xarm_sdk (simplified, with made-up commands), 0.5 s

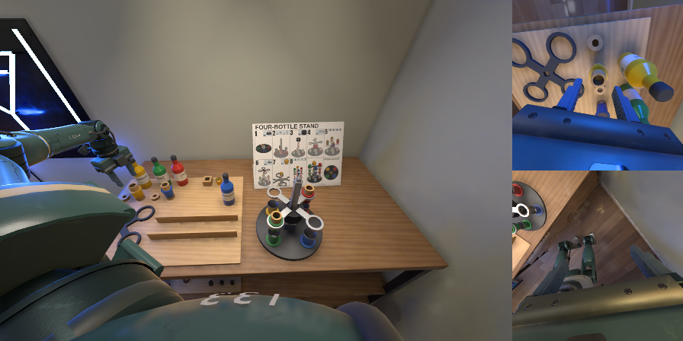R 310 -278 460, 0 0 -100, 0 -100 0, 110. L 279 741 134, 1 -1 -100, 97 23 1, 54. Base. Head 30 40. Camera 103 43 596, 66 38 -64, 50 -87 0
right.set_servo_cartesian([310.0, -277.9, 459.6, -179.9, 0.0, -0.1])
right.set_gripper_position(850)
left.set_servo_cartesian([279.0, 740.8, 133.8, 179.3, 0.7, 103.3])
left.set_gripper_position(417)
base.move(0.0, 0.0, 0.0)
head.move(30.0, 40.1)

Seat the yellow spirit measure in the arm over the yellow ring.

right.set_servo_cartesian([309.8, -278.0, 459.6, -180.0, 0.0, -0.1])
left.set_servo_cartesian([280.2, 741.0, 112.1, 179.3, 0.3, 103.2])
head.move(29.9, 40.0)
